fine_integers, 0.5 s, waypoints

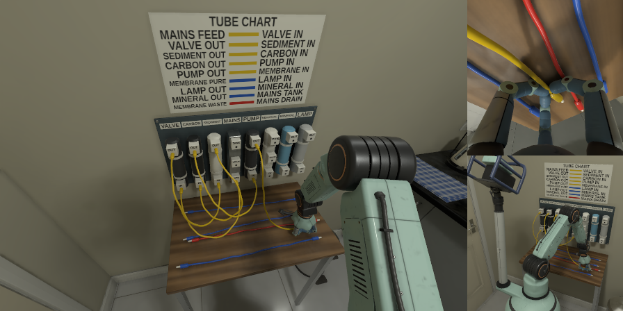R 454 -168 803, 6 -15 -99, 50 -85 16, 1, tips 0 -1 131, 12 9 131, -8 5 130. Base. Head -8 36. Camera 59 198 1547, 80 -11 -59, -14 -99 0
45414,-16830,80265,28732,7748,262,143,0,-126,13072,1231,947,13139,-810,467,13034,0,0,0,-1416,6280

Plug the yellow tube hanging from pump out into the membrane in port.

47927,-16538,86071,27845,9902,565,0,0,1012,12182,-495,-231,11767,609,-398,11763,16,-1,0,-1399,6288
